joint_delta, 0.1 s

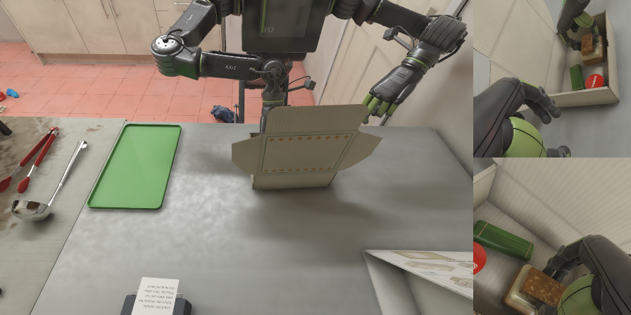R joints 78 27 -89 108 44 -82 80, 486 -37 63, -5 0 -100, 100 7 -5, 31, tips 15 23 124, 24 68 125, 6 69 125, -10 43 56, -22 42 51. L joints 64 63 -51 113 91 -70 -11, 454 216 174, 3 -1 -100, -57 82 -3, 36, tips 15 -21 125, 24 -72 125, 6 -72 125, -10 -40 66, -21 -39 59. Torso joints 379. Base. Camera 952 -154 588, -63 0 -77, -1 100 1

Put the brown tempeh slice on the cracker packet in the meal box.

R499501500500500501499485t500506499i500497499m500498500r500500500l500500500 L500500500500500500500492t500493499i500505500m500505500r500500500l500500500 B500500500
